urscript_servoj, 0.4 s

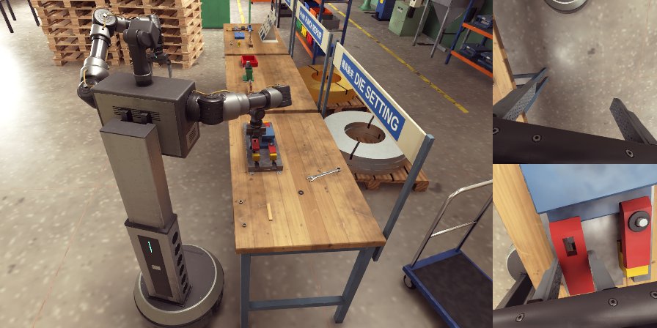R joints 81 42 -111 88 -63 -6 -62, 519 -353 114, 0 0 -100, 31 -95 0, 38. L joints 125 19 -126 83 -72 35 149, 590 229 446, 0 0 -100, 0 100 0, 110. Torso joints 928. Base. Camera -960 -649 1163, 76 18 -62, 24 -97 1
servoj([1.4197, 0.7330, -1.9344, 1.5378, -1.1048, -0.0987, -1.0807]) # right
rq_move(168) # right
servoj([2.1826, 0.3341, -2.1928, 1.4449, -1.2552, 0.6175, 2.5975]) # left
rq_move(0) # left
set_torso([0.928])
set_base([0.000, 0.000, 0.0000])

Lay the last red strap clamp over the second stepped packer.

servoj([1.4054, 0.7268, -1.9364, 1.5206, -1.0921, -0.1020, -1.0898]) # right
rq_move(191) # right
servoj([2.1831, 0.3368, -2.1921, 1.4482, -1.2548, 0.6160, 2.5986]) # left
set_base([0.000, 0.000, -0.0001])
